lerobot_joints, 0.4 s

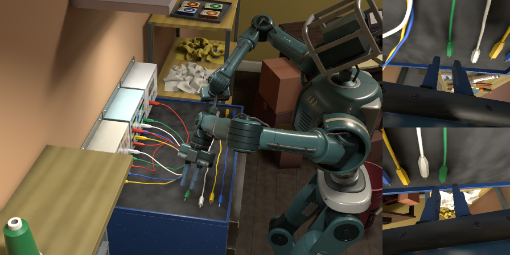R joints 110 37 -123 109 76 -93 142, 469 -276 49, 19 -56 -81, 95 31 1, 22. L joints 112 26 -125 103 -98 90 -36, 483 227 47, 19 55 -81, -95 31 -1, 23. Torso joints 442. Base. Camera 319 1377 1082, 11 -81 -57, -99 -15 3
{"right_j1.pos": 110.3, "right_j2.pos": 36.8, "right_j3.pos": -123.1, "right_j4.pos": 108.8, "right_j5.pos": 75.6, "right_j6.pos": -93.4, "right_j7.pos": 141.8, "right_grip.pos": 20, "left_j1.pos": 111.6, "left_j2.pos": 26.0, "left_j3.pos": -125.3, "left_j4.pos": 102.6, "left_j5.pos": -97.5, "left_j6.pos": 90.1, "left_j7.pos": -35.6, "left_grip.pos": 21, "t1.pos": 442.3, "forward.pos": 0.0, "left.pos": 0.0, "turn_left.pos": 0.0}

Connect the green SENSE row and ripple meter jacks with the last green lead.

{"right_j1.pos": 109.9, "right_j2.pos": 36.6, "right_j3.pos": -123.1, "right_j4.pos": 108.5, "right_j5.pos": 75.7, "right_j6.pos": -93.4, "right_j7.pos": 142.2, "right_grip.pos": 20, "left_j1.pos": 111.4, "left_j2.pos": 25.9, "left_j3.pos": -125.3, "left_j4.pos": 102.4, "left_j5.pos": -97.6, "left_j6.pos": 90.0, "left_j7.pos": -35.4, "left_grip.pos": 21, "t1.pos": 442.3, "forward.pos": -0.1, "left.pos": 0.0, "turn_left.pos": 0.0}
